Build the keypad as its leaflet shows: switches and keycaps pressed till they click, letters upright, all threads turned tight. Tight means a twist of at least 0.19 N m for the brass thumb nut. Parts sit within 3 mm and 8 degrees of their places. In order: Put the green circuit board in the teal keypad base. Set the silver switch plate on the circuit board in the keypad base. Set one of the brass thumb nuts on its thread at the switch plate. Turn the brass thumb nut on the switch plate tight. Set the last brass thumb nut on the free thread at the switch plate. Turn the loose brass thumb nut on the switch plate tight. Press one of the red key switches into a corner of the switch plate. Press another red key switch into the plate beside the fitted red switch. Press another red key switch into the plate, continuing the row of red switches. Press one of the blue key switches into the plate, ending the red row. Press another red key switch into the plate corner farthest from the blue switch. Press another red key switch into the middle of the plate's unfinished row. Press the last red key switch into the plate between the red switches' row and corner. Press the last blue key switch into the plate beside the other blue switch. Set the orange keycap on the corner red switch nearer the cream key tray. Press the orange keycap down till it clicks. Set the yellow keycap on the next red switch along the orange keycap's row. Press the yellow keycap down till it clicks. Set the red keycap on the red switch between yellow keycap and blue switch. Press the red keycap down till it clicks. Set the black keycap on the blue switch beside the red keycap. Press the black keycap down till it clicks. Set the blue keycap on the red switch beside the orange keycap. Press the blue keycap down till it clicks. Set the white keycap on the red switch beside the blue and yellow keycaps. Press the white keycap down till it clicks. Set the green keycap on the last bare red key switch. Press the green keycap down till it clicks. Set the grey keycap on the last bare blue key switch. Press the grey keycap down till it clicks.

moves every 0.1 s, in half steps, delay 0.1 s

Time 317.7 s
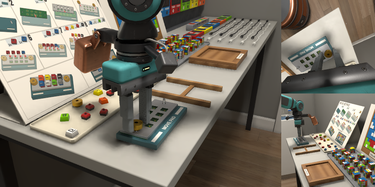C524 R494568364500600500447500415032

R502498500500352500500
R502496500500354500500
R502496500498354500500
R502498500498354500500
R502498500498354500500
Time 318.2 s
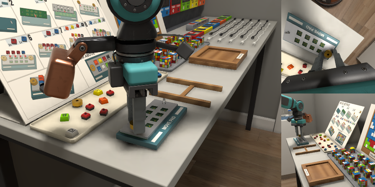C524 R494568364501600501535500406032

R502498500500354500500
R502498500500352500500
R502498500500352500500
R502498500500352500500
R502498500500354500500
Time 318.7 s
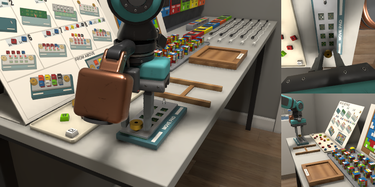C524 R494568364500600501600500490032

R502498500500354500500
R502498500500354498500
R504498500500360498500
R504498500500386498500
R502496500500418500500
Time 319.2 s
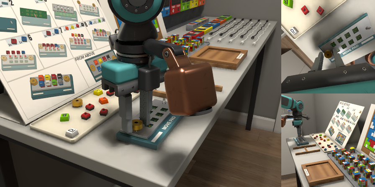C524 R494568364500600500563500578032

R502496500500454500500
R502496500500478500485
hold
hold
hold
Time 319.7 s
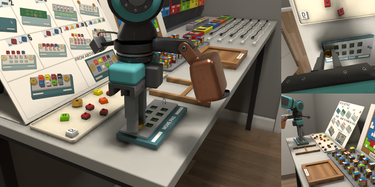C524 R494568364500600500538500592023

R502498500500510500500
R502498500500550500494
R502498500500594500500
R502498500500628500500
R502498500500642500500
